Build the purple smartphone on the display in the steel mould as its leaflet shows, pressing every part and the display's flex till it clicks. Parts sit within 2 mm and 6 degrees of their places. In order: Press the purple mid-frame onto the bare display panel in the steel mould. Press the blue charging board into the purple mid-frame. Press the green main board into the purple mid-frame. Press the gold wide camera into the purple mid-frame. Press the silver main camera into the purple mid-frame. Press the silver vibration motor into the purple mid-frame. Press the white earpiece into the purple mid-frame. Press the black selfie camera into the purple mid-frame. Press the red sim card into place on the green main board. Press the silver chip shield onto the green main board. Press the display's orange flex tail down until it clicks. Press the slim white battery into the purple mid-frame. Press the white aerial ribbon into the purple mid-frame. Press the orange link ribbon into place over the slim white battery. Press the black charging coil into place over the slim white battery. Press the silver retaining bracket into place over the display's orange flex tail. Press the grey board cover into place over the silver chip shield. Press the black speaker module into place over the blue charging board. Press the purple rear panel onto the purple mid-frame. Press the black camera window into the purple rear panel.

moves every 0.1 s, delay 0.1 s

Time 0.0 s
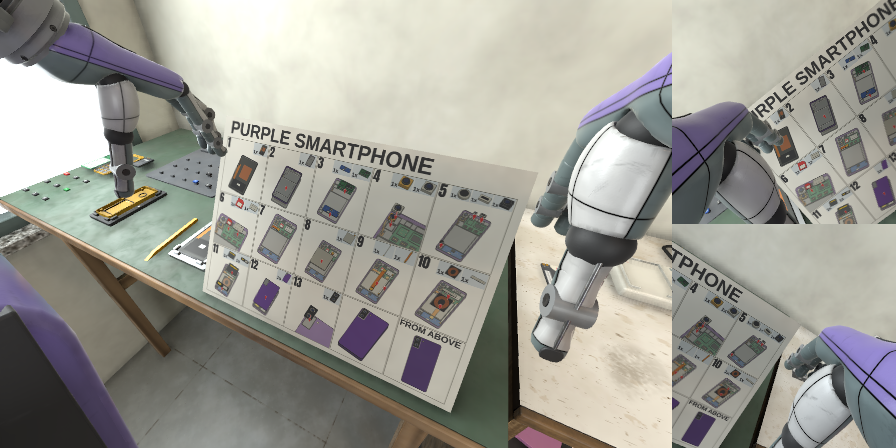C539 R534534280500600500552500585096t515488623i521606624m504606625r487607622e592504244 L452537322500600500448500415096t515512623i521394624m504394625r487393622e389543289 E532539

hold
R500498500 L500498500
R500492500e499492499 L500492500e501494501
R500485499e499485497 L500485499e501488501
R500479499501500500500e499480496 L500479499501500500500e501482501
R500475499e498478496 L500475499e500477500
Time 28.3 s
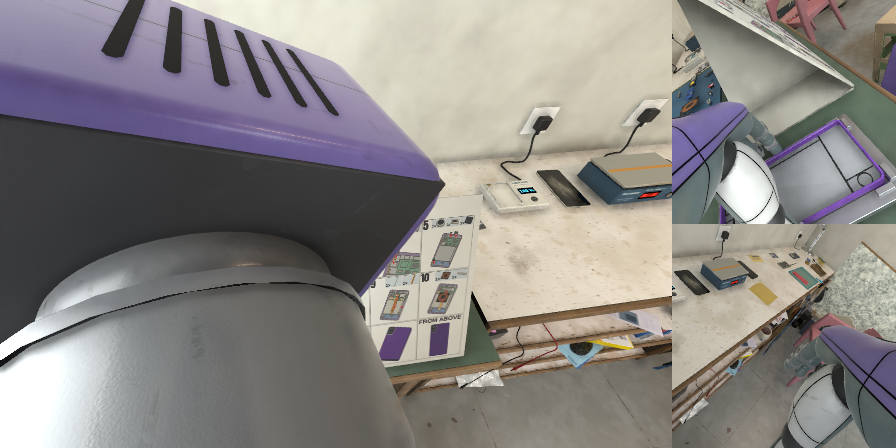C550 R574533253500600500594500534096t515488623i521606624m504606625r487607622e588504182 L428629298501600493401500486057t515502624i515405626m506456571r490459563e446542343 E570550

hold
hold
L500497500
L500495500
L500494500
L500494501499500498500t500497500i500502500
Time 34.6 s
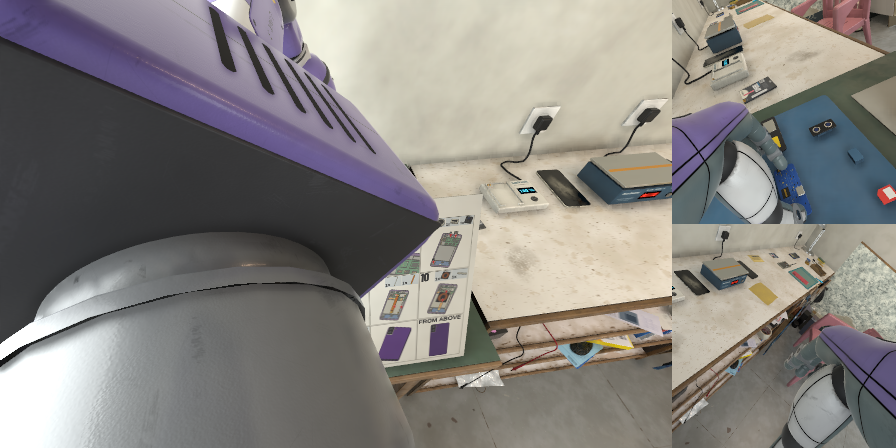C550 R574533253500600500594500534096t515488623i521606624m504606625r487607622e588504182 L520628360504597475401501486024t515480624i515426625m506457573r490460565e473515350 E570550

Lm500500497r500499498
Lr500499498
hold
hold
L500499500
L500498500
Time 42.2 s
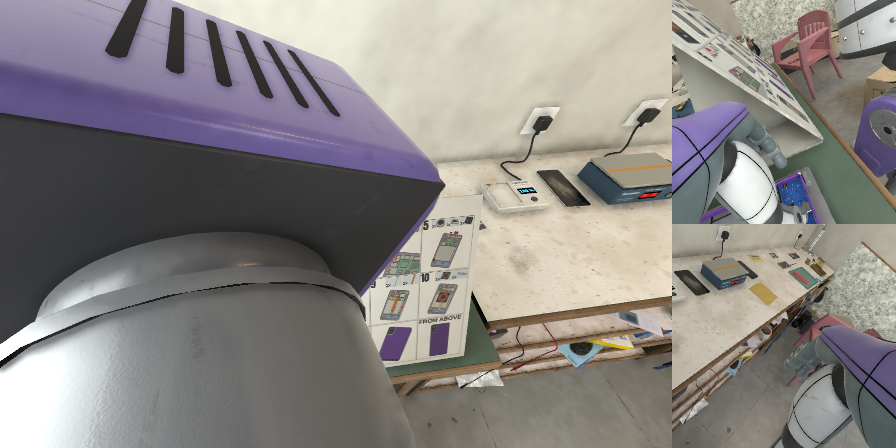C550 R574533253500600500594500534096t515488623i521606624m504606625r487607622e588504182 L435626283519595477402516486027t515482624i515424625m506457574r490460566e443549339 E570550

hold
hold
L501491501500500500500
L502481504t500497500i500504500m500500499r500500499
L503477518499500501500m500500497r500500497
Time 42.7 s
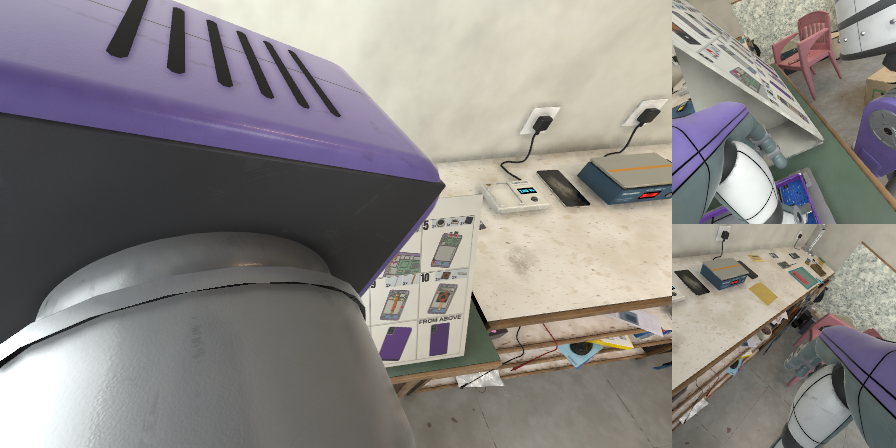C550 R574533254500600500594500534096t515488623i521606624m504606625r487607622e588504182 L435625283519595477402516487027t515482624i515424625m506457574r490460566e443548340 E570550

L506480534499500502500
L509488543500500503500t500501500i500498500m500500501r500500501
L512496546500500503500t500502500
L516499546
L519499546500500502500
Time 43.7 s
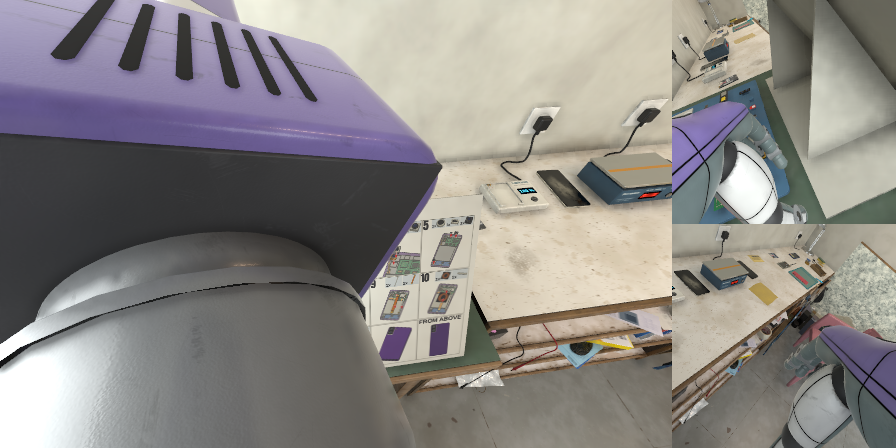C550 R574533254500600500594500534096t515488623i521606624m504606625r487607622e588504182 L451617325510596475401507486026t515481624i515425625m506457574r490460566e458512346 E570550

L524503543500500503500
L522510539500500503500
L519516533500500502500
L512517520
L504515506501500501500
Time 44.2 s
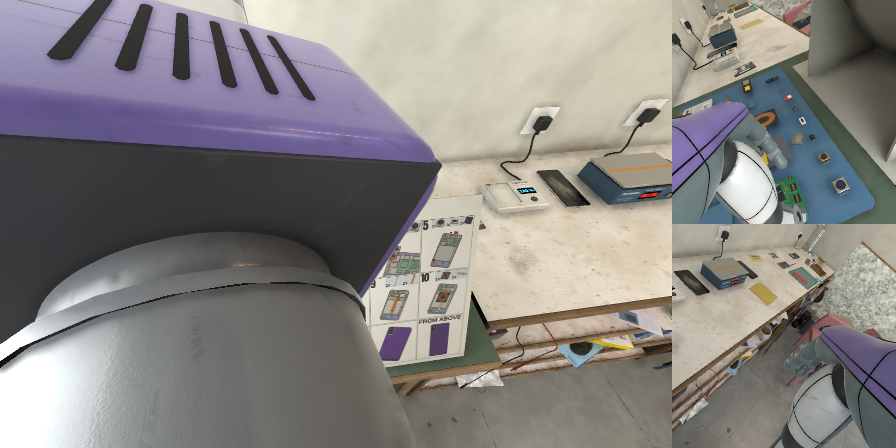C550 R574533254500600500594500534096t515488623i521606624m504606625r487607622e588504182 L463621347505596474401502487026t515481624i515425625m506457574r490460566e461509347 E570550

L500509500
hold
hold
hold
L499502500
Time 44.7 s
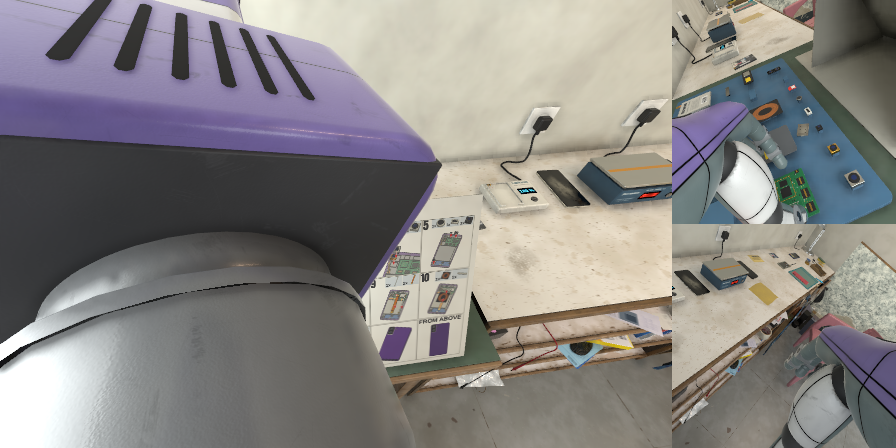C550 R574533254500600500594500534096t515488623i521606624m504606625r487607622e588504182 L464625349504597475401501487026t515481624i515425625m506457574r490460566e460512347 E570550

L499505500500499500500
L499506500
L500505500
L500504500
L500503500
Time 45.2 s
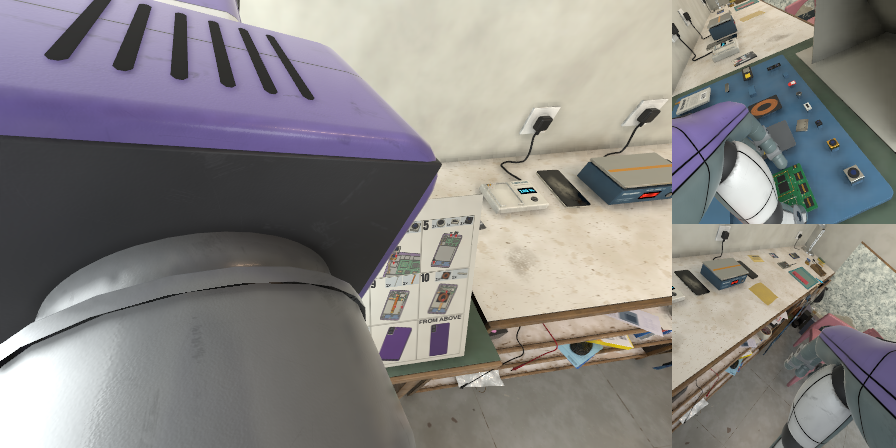C550 R574533254500600500594500534096t515488623i521606624m504606625r487607622e588504182 L464627349504597475401501486026t515481624i515425625m506457574r490460566e459514347 E570550

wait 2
Lt500498500i500502500
Lt500496500i500504500m500500499r500500499
Lt500498500i500502500m500499500r500500501
Lt500497500i500503500r500500499
Lt500499500m500500501r500500501
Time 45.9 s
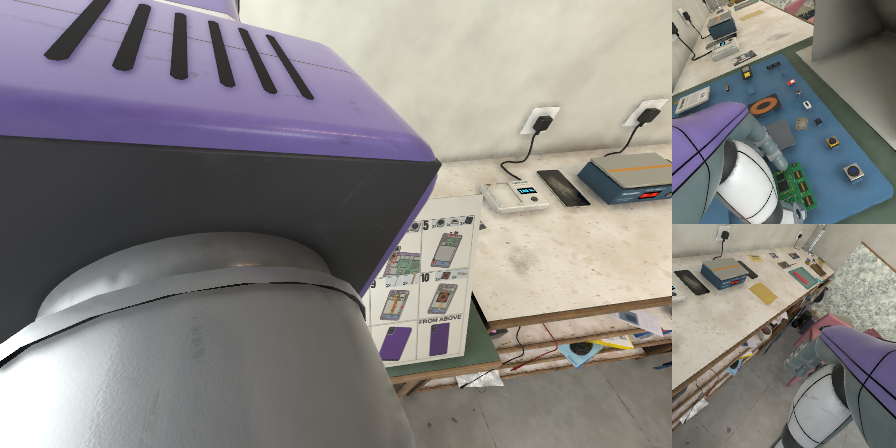C550 R574533254500600500594500534096t515488623i521606624m504606625r487607622e588504182 L464628349504597475401501486022t515479624i515427625m506456574r490460566e459515347 E570550

Lt500498500i500503500m500501500r500500499
Lt500497500i500504500m500500498r500500498
Lt500499500i500501500m500499500r500501500
Lt500497499i500504499m500500499r500500499
Li500503499m500500498r500499498
Lr500499498
Lt500497500m500500497r500499498
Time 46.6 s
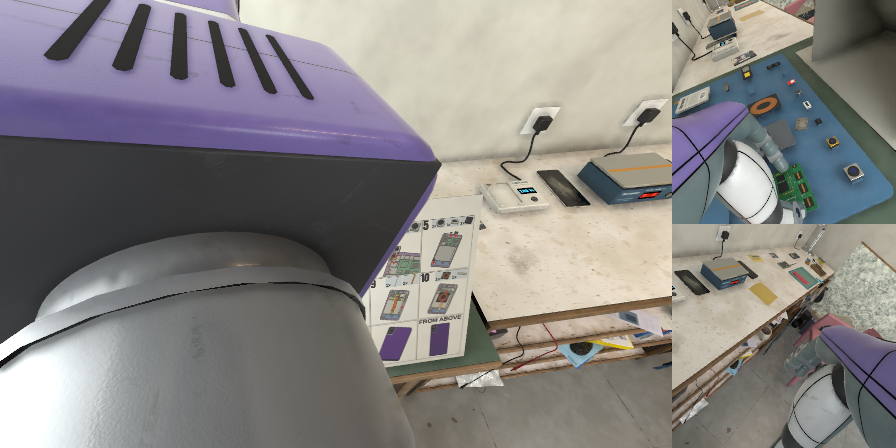C550 R574533254500600500594500534096t515488623i521606624m504606625r487607622e588504182 L464628349504597475401501486020t515478624i515429625m506456572r490459564e459515347 E570550

Lr500500498
L500499500
L500498500m500500499
L500495500
L500492500
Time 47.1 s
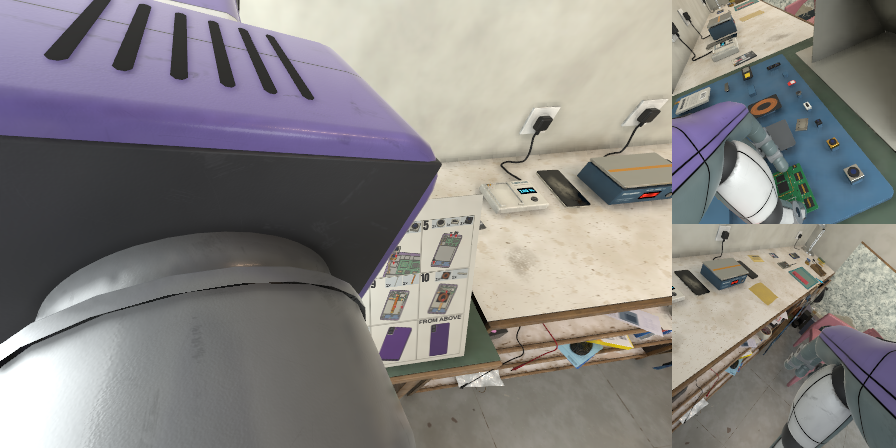C550 R574533254500600500594500534096t515488623i521606624m504606625r487607622e588504182 L464627349504597475401501486020t515478624i515429625m506456569r490459561e459515347 E570550

L500489500
L500488500
L500492500
hold
hold
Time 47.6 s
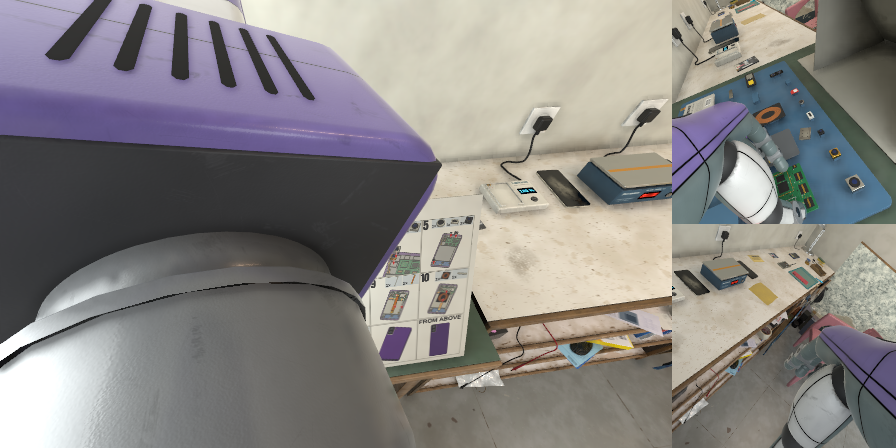C550 R574533254500600500594500534096t515488623i521606624m504606625r487607622e588504182 L464622349504597475401501486020t515478624i515429625m506456569r490459561e461510347 E570550

hold
L498493498
L494486494
L486486484500501499500
L477490474499501498500
L473495470500500498500
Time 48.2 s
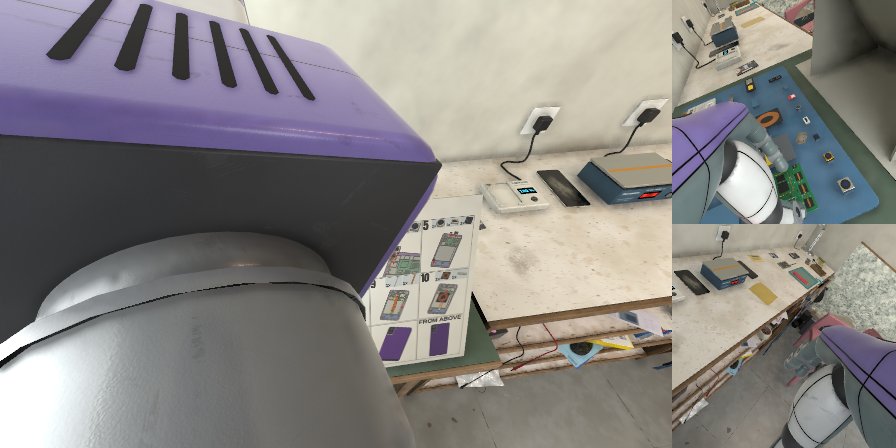C550 R574533253500600500594500534096t515488623i521606624m504606625r487607622e588504182 L460618345505597475401501486020t515478624i515429625m506456569r490459561e462507346 E570550

L472499470500500498500
L472500470
L473500470500500499500
L473501469500500498500
L473501470
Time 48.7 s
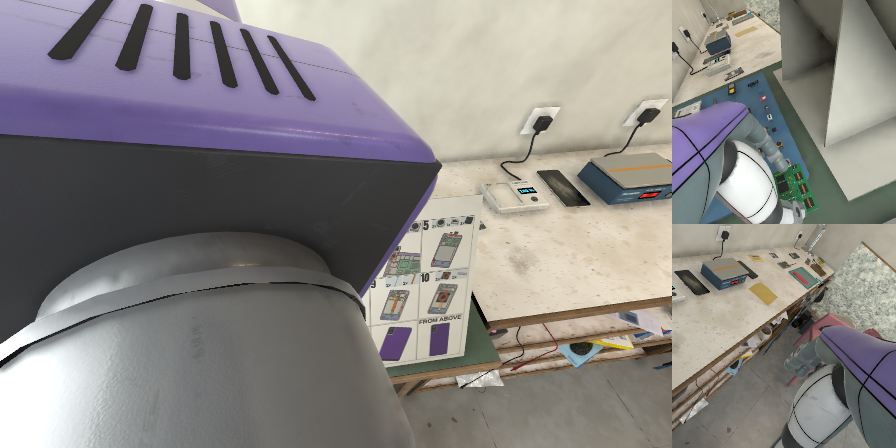C550 R574533254500600500594500534096t515488623i521606624m504606625r487607622e588504182 L445616329508597476401505486020t515478624i515429625m506456569r490459561e457513346 E570550

L472502470500501499500
L473505470
L476513474500500499500
L481519480500500499500
L490519489
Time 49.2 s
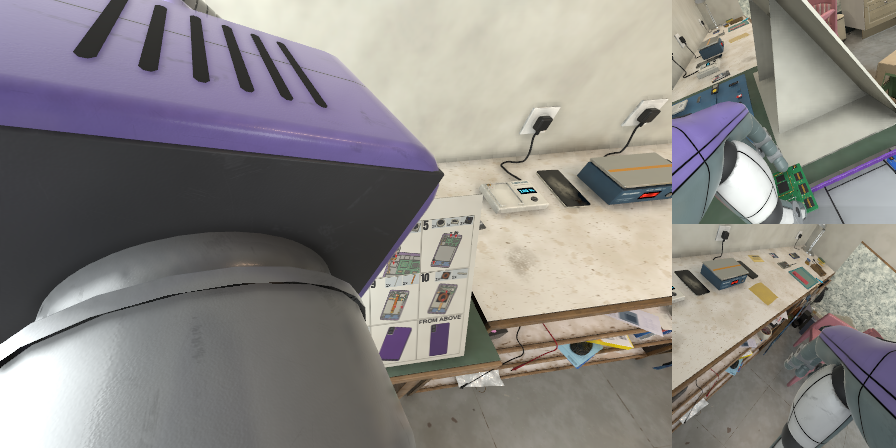C550 R574533253500600500594500534096t515488623i521606624m504606625r487607622e588504182 L431619313511596476401508487020t515478624i515429625m506456569r490459561e451529346 E570550

L497515496500500499500
L500507500
L500502500
hold
hold
L500501500
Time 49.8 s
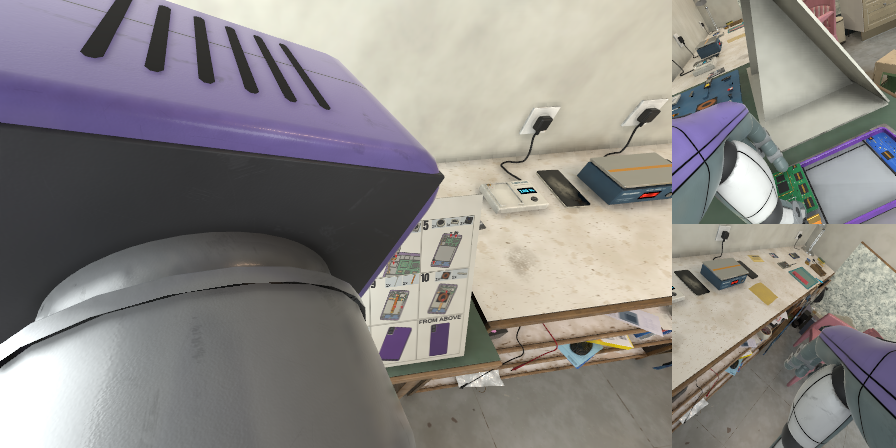C550 R574533253500600500594500534096t515488623i521606624m504606625r487607622e588504182 L428626310512596476401509487020t515478624i515429625m506456569r490459561e448537344 E570550

L500503500
L500504500
L500503500
Lt500498500i500501500m500500501r500500501
Lt500502500i500498500m500500502r500500503
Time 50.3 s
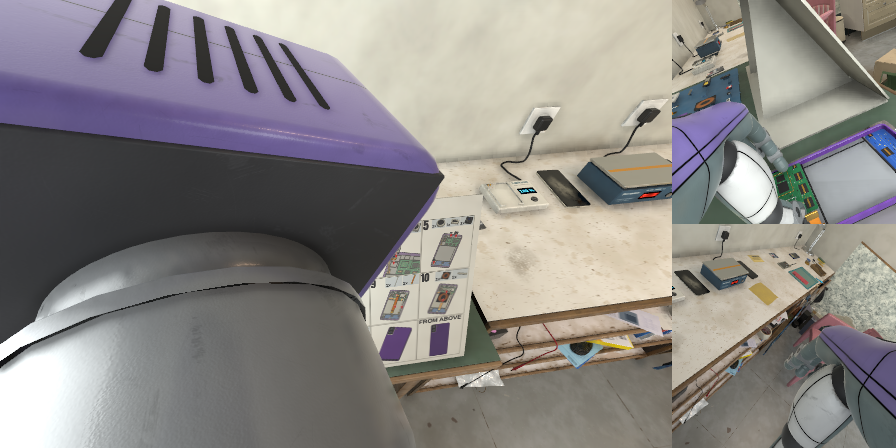C550 R574533254500600500594500534096t515488623i521606624m504606625r487607622e588504182 L428627310512596476401509487020t515478624i515429625m506456569r490459561e448537344 E570550

Lt500504500i500496500m500501504r500501505
Li500496500
Lt500504500i500496500m500500503
L500501500t500504500
hold
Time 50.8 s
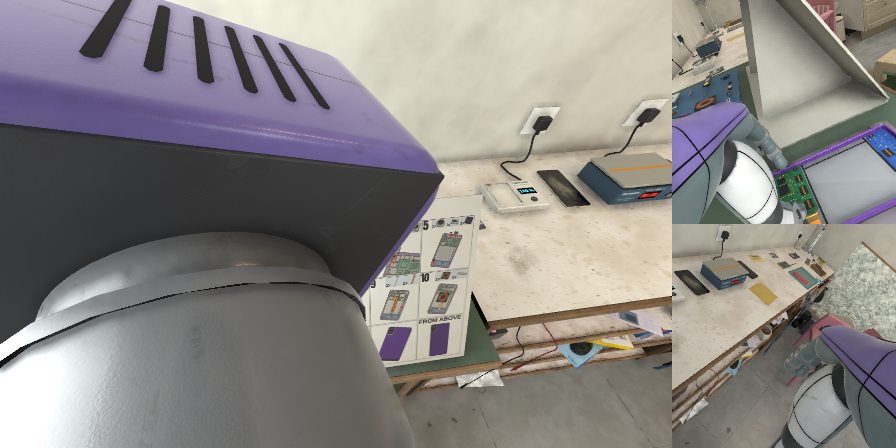C550 R574533254500600500594500534096t515488623i521606624m504606625r487607622e588504182 L429627310512596476401509487024t515480624i515424625m506457574r490460566e448537344 E570550

Lt499504500
Lt499505500
L500500500
Lt499505501
L500499500t499505501
L501497500500500498500
L504496501500500496500t500502500
L507498501500500495500t500498500
L508500501501500495500
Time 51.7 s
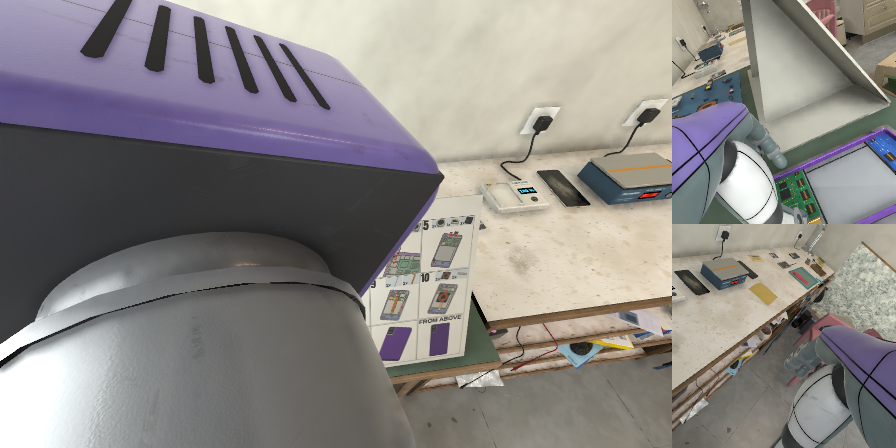C550 R574533254500600500594500534096t515488623i521606624m504606625r487607622e588504182 L430626310515596476402512487029t515485625i515424625m506457574r490460566e448537344 E570550

L506501500501500496500
L502502500t500499500
L500503500
L500503500
hold
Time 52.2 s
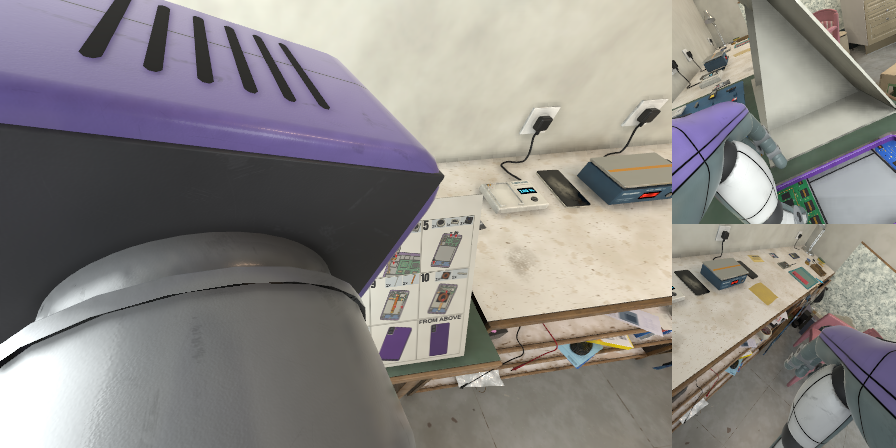C550 R574533253500600500594500534096t515488623i521606624m504606625r487607622e588504182 L432626310520595477402517487027t515482625i515424625m506457574r490460566e447539344 E570550

hold
hold
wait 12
L501485500
L501471500
L500478500
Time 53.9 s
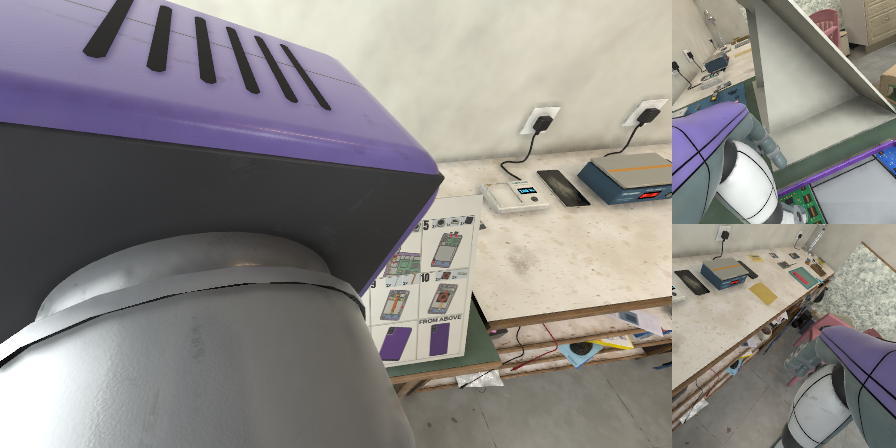C550 R574533254500600500594500534096t515488623i521606624m504606625r487607622e588504182 L432622310520595477402517487027t515482625i515424625m506457574r490460566e448537344 E570550

L500493500
hold
hold
hold
Lt500503500i500496501
Lt500512501i499486501
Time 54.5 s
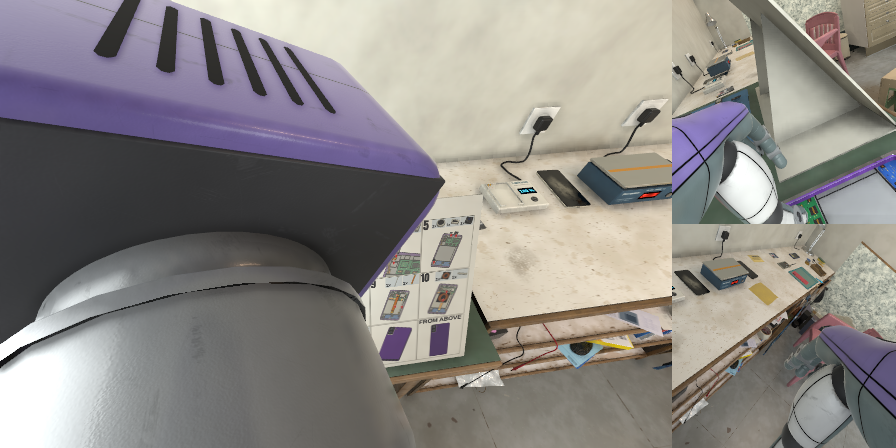C550 R574533253500600500594500534096t515488623i521606624m504606625r487607622e588504182 L432618310520595477402517487027t515482625i515424625m506457574r490460566e449533345 E570550

Lt500522500i500477500
Lt500526498i500476498
Lt501520497i501484497
Lt500511498
hold
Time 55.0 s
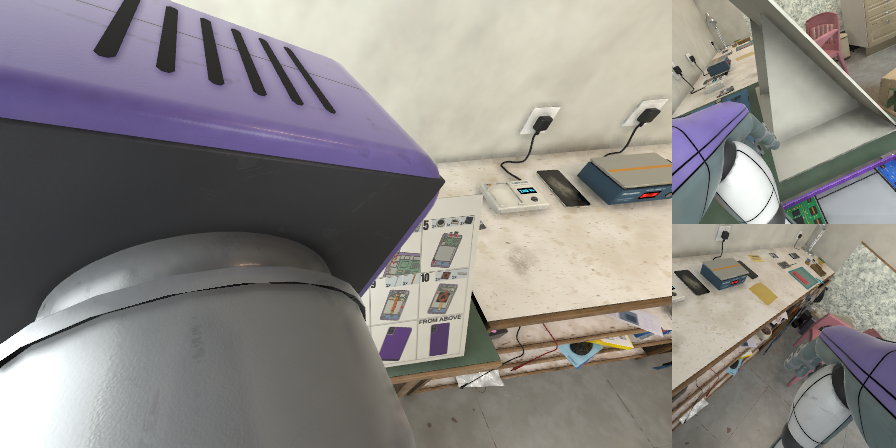C550 R574533253500600500594500534096t515488623i521606624m504606625r487607622e588504182 L432618310520595477402517487069t515510623i515396624m506457574r490460566e449533345 E570550

Li500497499
hold
Lt500497501i499502500
L503501502t500492502i499509501
L507501504t500489501i500512500
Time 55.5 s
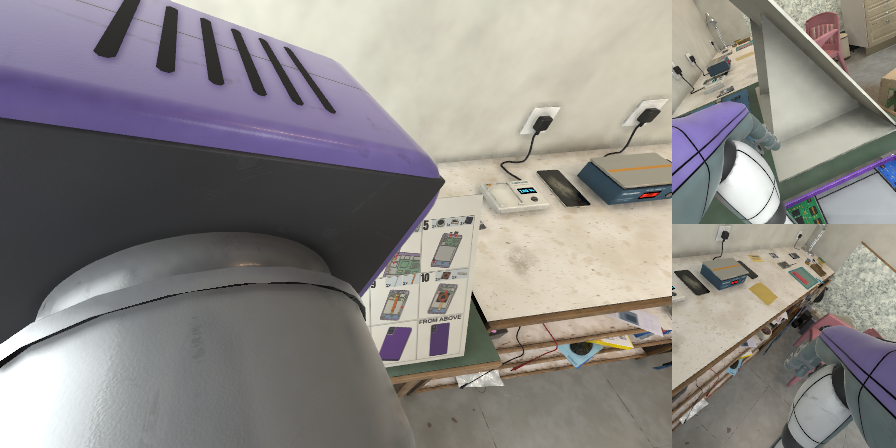C550 R574533254500600500594500534096t515488623i521606624m504606625r487607622e588504182 L432618310520595477402517487068t515511623i515400625m506457574r490460566e449533345 E570550

L511500507500500501500t500489501i500507499
L513501508501500502500t500490498
L515501509502499502500t500490494i500505491
L515501510502499502500t500489486i501510483
L515501510502500502500t501489484i501510483
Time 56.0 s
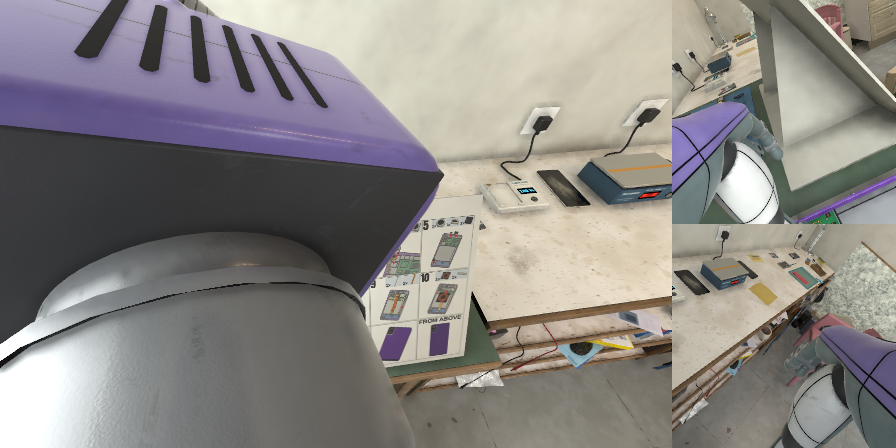C550 R574533253500600500594500534096t515488623i521606624m504606625r487607622e588504182 L439619315517596479402515487043t515493621i515415622m506457574r490460566e452527346 E570550

L515501509502500502500t501490488i501509490
L515501509502500502500t501488494i501510497
L515501509502500502500t501490498i501510500
L515500510502500502500t501489499i501512500e502484498
L515500510502500502500i501505500
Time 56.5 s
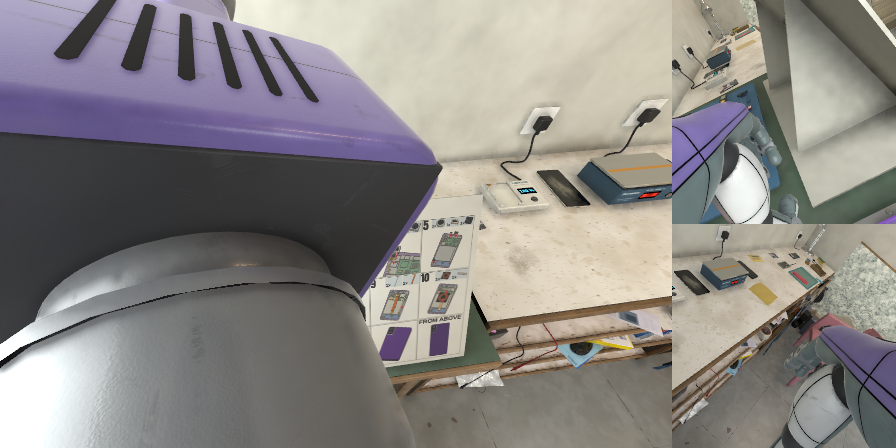C550 R574533254500600500594500534096t515488623i521606624m504606625r487607622e588504182 L447619320513598482401511487018t517477607i517431608m506457574r490460566e455519347 E570550

L515501509502500502500i501505500
L515501510502499502500t501496500i501503500
L515501510502499502500t500504500i500503499r500500499
L515501509502500502500t500504499i500504499m500500498r500499498
L515501509t500499500i500501500m500500501r500499500
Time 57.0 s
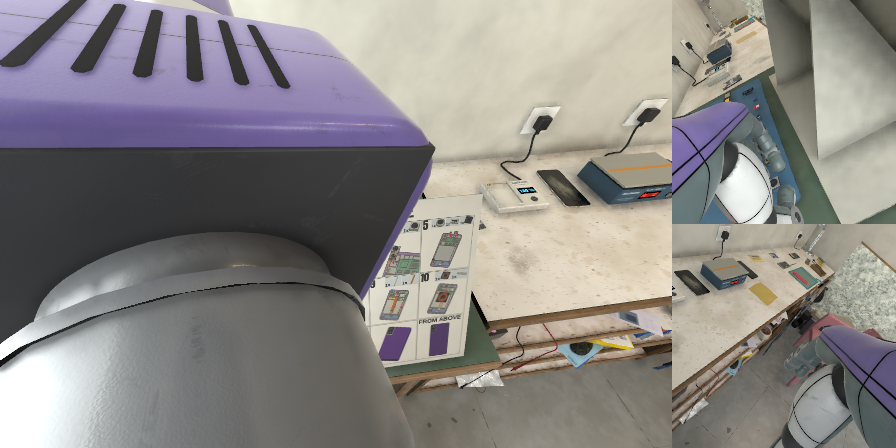C550 R574533253500600500594500534096t515488623i521606624m504606625r487607622e588504182 L455620325509599486401508487009t517471607i518438608m506457574r490460566e456511346 E570550

L515501509502500502500m500500501r500500501
L515501509502500502500
L515501510502500502500t500500499i500501499
L515502509502499502500t500500499m500500498r500500498
L515502509502499502500i500501500m500499500r500500499
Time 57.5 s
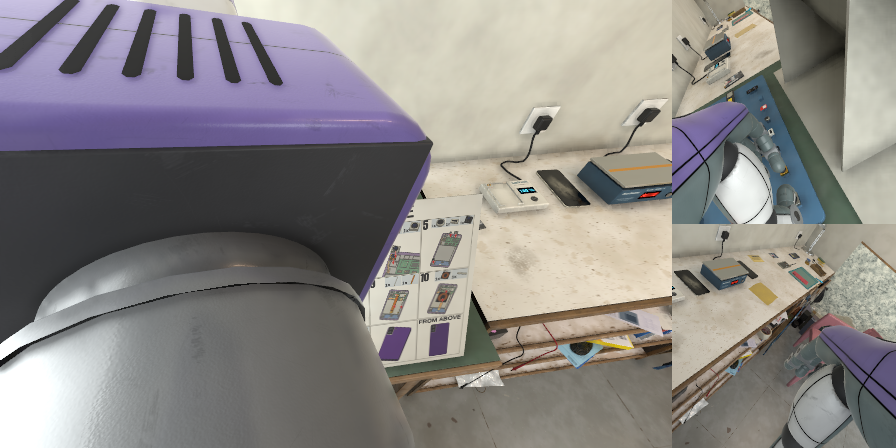C550 R574533253500600500594500534096t515488623i521606624m504606625r487607622e588504182 L463621331506599489401504487007t517470606i518439608m506457574r490460566e458506345 E570550

L515503509502500502500t500499500i500501500m500500499r500500499
L515504509502500502500m500500499r500500499
L514507509502500502500t500499500m500500498r500500498
L512509508502500502500t500498500i500499500m500500501r500500501
L509512505502500502500
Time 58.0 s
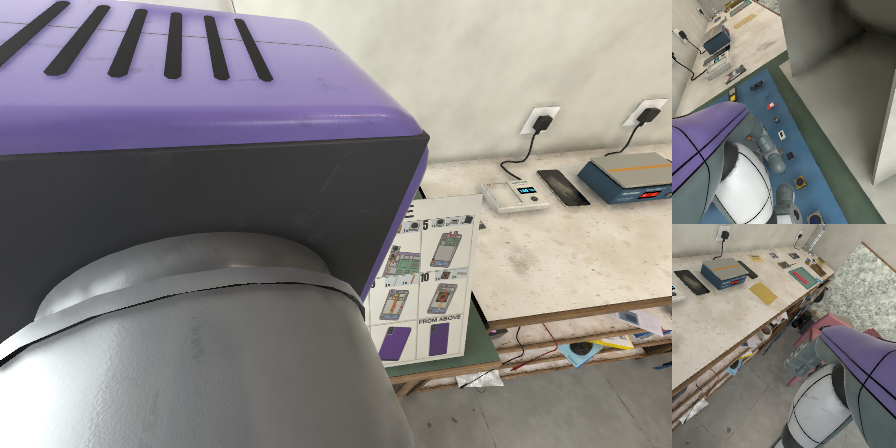C550 R574533253500600500594500534096t515488623i521606624m504606625r487607622e588504182 L471623336502600493401501487005t517468606i518440607m507457572r490460564e459504344 E570550

L505514502
L502511501501500501500
L500506501
L500503500
hold
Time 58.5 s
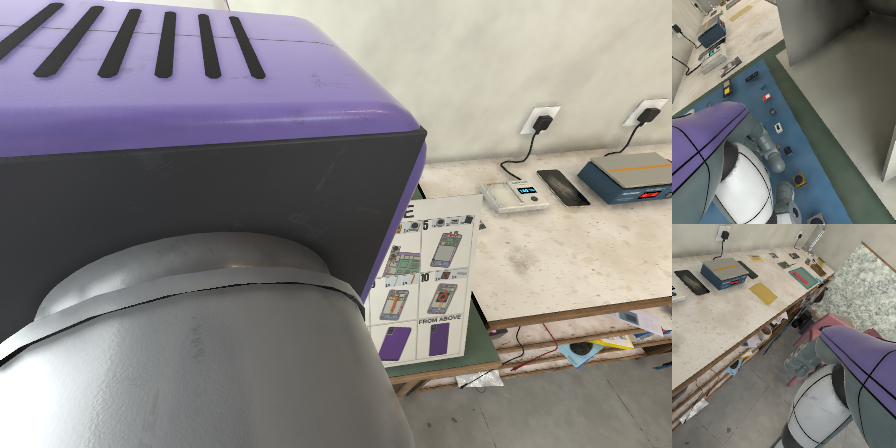C550 R574533253500600500594500534096t515488623i521606624m504606625r487607622e588504182 L473629337499600494401499487004t517467606i518439608m507457574r490460566e458509345 E570550

hold
hold
L500502495
L501505491
L501506493
L500506498
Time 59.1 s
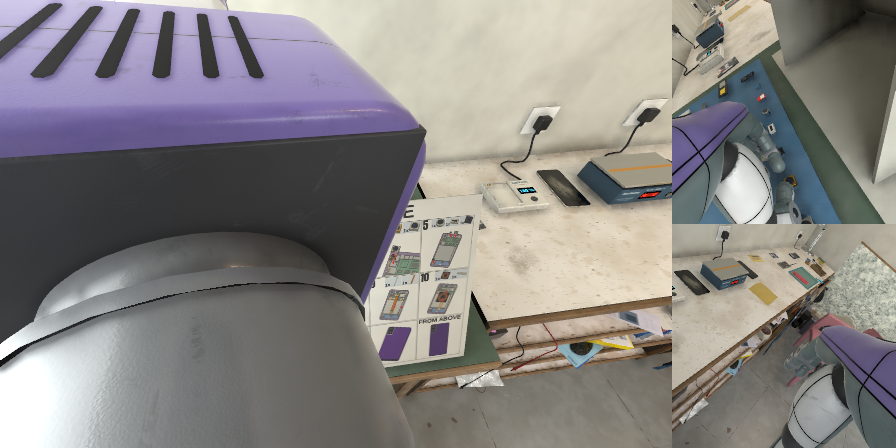C550 R574533253500600500594500534096t515488623i521606624m504606625r487607622e588504182 L473630334499600495401499487004t517467606i518439608m507457574r490460566e457510346 E570550

L500504500
L500502500
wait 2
Lt500498500i500502500
Lt500499500i500501500m500500499r500500499
Lt500499500i500501500m499500500r500500501
Li500501500r500500499
Lm500500499r500500499
Lt500497500i500505500m500500501r500500501
